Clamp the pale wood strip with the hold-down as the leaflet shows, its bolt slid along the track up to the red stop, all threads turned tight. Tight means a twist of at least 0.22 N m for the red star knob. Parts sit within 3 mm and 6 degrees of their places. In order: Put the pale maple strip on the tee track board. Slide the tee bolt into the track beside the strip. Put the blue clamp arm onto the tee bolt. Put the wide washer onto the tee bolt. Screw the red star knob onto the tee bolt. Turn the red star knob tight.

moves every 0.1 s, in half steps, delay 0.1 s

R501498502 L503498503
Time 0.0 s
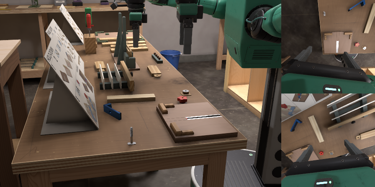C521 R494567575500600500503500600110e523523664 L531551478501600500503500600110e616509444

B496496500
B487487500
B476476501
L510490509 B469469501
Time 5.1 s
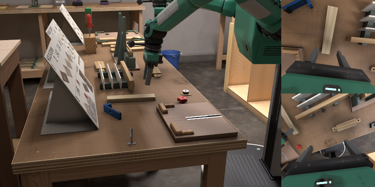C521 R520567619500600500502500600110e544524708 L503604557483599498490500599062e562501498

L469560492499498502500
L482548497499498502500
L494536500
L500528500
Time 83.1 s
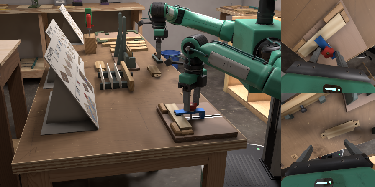C521 R520594637500600500502500600110e551557724 L542608503501600500555500583052e618579454

L501498502500384500500
L501498502500386500500
L501498502501386498500
L502498501501384498500
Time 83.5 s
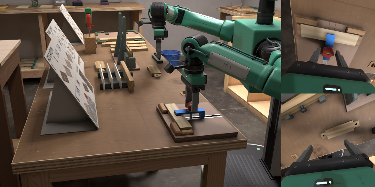C521 R520594637500600500502500600110e551557724 L542609503500600500472500596052e618579454

L501498502500384500500
L501496502500386500500
L503496503500386500500
Re501502498 L502498501501384498500e500494500
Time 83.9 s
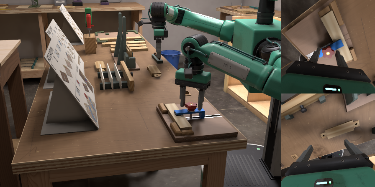C521 R520594637500600500502500600110e551557724 L542608503500600500405500530052e618579454

L502498501501386498500
L502496501500382500500
L501498502500408500481
L501498502500458500500
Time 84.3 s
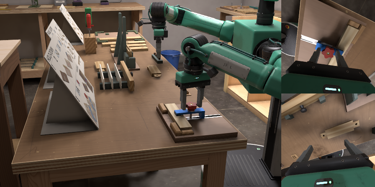C521 R520594637500600500502500600110e551557724 L542608503500600500409500458052e618578454

hold
hold
hold
L502498501500500500492
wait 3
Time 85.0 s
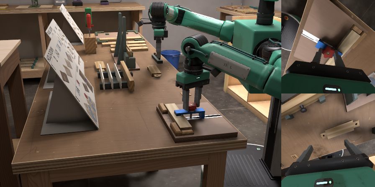C521 R520594637500600500502500600110e551557724 L542608503500600501414500449039e618579454

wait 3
L502500501
hold
hold
L502500501499548502500
L501500502499594502500
L502500501499610502500
L502500501499614502500
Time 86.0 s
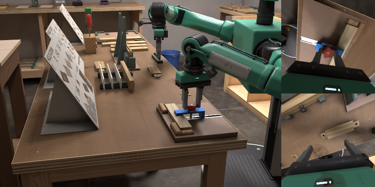C521 R520594637500600500502500600110e551557724 L542608503500600501400500491039e618579454

L502500501499614502500
L501500502498612501500
L501500502499614502500
L500500500499616502500
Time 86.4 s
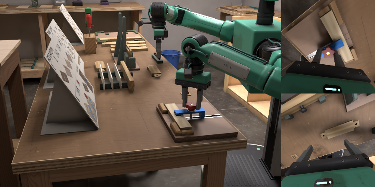C521 R520594637500600500502500600110e551557724 L542608503501600500420500560039e618579454

L499500502501614502500
L501500502501612502500
L501500502501614502500e498496499
Re497508497 L501500502501614502500
